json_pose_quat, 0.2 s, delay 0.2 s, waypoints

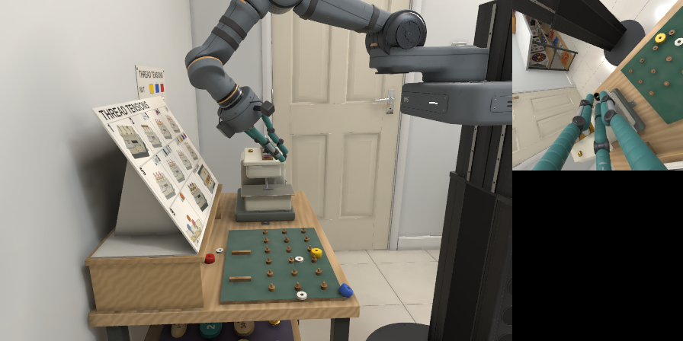R 483 -27 220, -58 -34 -74, -5 92 -38, 15. Base. Camera 561 832 413, -2 -96 -26, -100 2 -2
{"arm": {"position": [0.483, -0.027, 0.220], "rotation": [0.305, -0.037, -0.932, 0.192], "gripper": 0.015}, "base": [0.000, 0.000, 0.000]}

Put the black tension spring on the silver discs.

{"arm": {"position": [0.502, -0.078, 0.252], "rotation": [0.346, 0.278, -0.886, 0.132], "gripper": 0.009}}
